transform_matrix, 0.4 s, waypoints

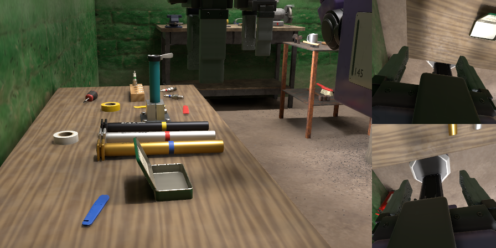R 340 -103 262, 1 0 -100, 0 -100 0, 94. L 505 223 272, 1 0 -100, 0 -100 0, 94. Base. Camera 597 757 353, -12 -95 -28, -99 13 0
right matrix: 1.000 0.001 0.006 0.340 0.001 -1.000 0.000 -0.103 0.006 0.000 -1.000 0.262; gripper: 0.094
left matrix: 1.000 0.000 0.006 0.505 0.000 -1.000 0.000 0.223 0.006 0.000 -1.000 0.272; gripper: 0.094
base: 0.000 0.000 0.000

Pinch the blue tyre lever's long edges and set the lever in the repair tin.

right matrix: 1.000 0.001 0.000 0.344 0.001 -1.000 0.000 -0.103 0.000 0.000 -1.000 0.260
left matrix: 1.000 0.000 0.000 0.508 0.000 -1.000 0.000 0.223 0.000 0.000 -1.000 0.270
base: 0.055 0.000 -0.001
